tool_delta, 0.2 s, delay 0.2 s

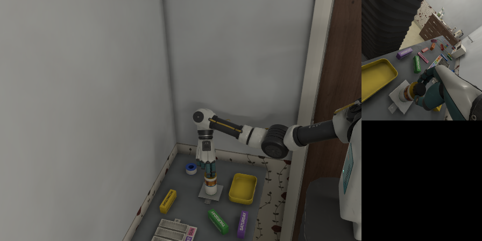R 53 1001 1065, -1 100 0, -3 0 -100, 32, tips 14 23 124, 25 70 126, 6 70 126, -10 43 56, -22 42 51. Base. Camera 1932, -4 57 82, 100 7 0

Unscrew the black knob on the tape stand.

R500499502500501569512t501495500i499507499m500506500r500497506l501497504 B500500500
